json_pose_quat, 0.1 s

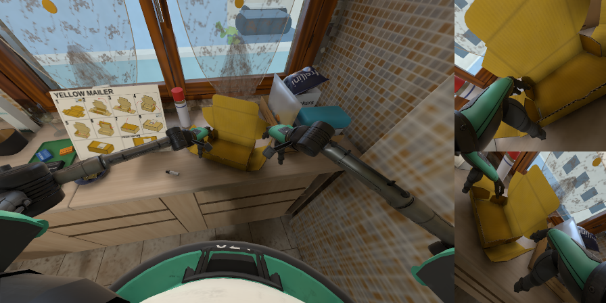R 452 -143 154, 18 -8 -98, 92 37 13, 96, tips 15 -12 123, 24 106 124, 6 106 125, -10 40 66, -21 39 59. L 540 132 54, 18 -5 -98, -93 31 -19, 96, tips 15 10 123, 21 -101 126, 3 -118 122, -12 -103 122, -28 -102 103. Base. Head 3 50. Camera 76 4 579, 64 4 -77, 6 -100 0
{"right": {"position": [0.452, -0.143, 0.154], "rotation": [0.096, 0.560, 0.823, 0.016], "gripper": 0.096, "thumb": [0.015, -0.012, 0.123], "index": [0.024, 0.106, 0.124], "middle": [0.006, 0.106, 0.125], "ring": [-0.010, 0.040, 0.066], "little": [-0.021, 0.039, 0.059]}, "left": {"position": [0.540, 0.132, 0.054], "rotation": [0.058, -0.584, 0.806, -0.075], "gripper": 0.096, "thumb": [0.015, 0.010, 0.123], "index": [0.021, -0.101, 0.126], "middle": [0.003, -0.118, 0.122], "ring": [-0.012, -0.103, 0.122], "little": [-0.028, -0.102, 0.103]}, "base": [0.000, 0.000, 0.000], "head": [0.059, 0.876]}

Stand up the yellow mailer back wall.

{"right": {"position": [0.454, -0.143, 0.153], "rotation": [0.095, 0.560, 0.823, 0.015], "thumb": [0.016, -0.012, 0.123], "index": [0.023, 0.106, 0.124]}, "left": {"position": [0.535, 0.135, 0.040], "rotation": [0.039, -0.587, 0.807, -0.052], "gripper": 0.090, "thumb": [0.015, 0.012, 0.123], "index": [0.021, -0.102, 0.126], "middle": [0.004, -0.105, 0.125], "little": [-0.028, -0.103, 0.104]}}
